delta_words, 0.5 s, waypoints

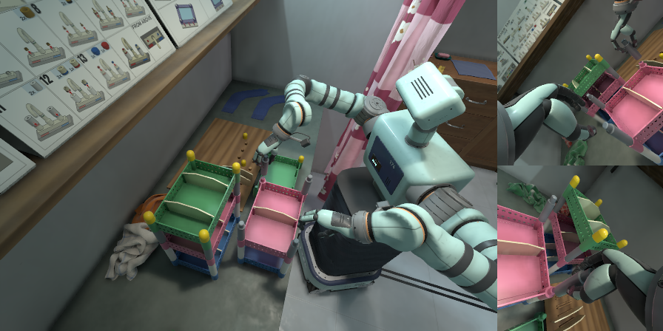R 76 622 544, 0 100 1, -93 0 -37, 17, tips 13 23 104, 20 52 106, 5 53 105. L 175 546 262, -28 96 8, 90 29 -34, 38, tips 12 -14 104, 20 -65 105, 6 -65 105. Base. Camera 935, 2 76 65, 100 -3 0

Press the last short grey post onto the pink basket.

R down 13 away 1 tipaway 0 close 15t501512496i499493498m500495498 L away 2 tipaway 0 open 1t500500500i500500500m500500500 B500500500
